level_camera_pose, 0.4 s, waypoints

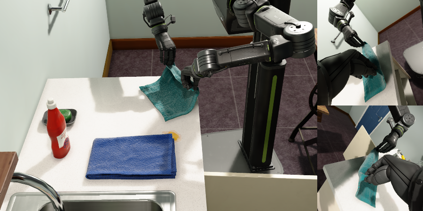R 6 976 1552, 1 100 -9, 43 -9 -90, 1, tips 11 31 105, 18 45 106, 3 44 106, -10 38 103, -23 40 91. L 88 976 1382, -6 100 7, 44 9 -89, 0, tips 14 -32 106, 23 -43 106, 4 -43 106, -11 -39 103, -23 -40 92. Camera 1990, -2 61 79, 100 4 0
R501744638501600491543491410001t500500500i500500500m500500500r500500500l500500500 L522744596494600507544509411000t500500500i500500500m500500500r500500500l500500500

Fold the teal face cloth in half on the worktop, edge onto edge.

R504745639503600492543491410000t503519493i498488495m501495497 L524744597496600508544509411000t500477492i493512495m500507497
